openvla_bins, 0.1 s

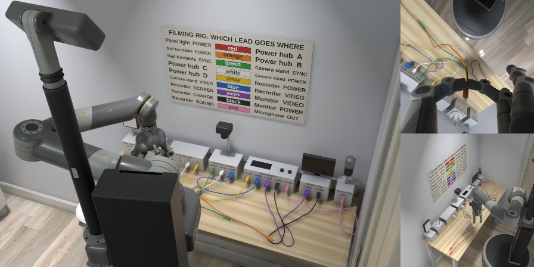R -172 122 1648, 8 79 61, -95 25 -20, 0, tips 0 -13 157, 30 94 176, 0 8 160, -30 95 176. Base. Camera 1312, -6 -81 -59

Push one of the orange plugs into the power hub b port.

107 126 136 127 133 131 0 128 128 128 128 128 128 128 128 128 128 128 128 128 128 128
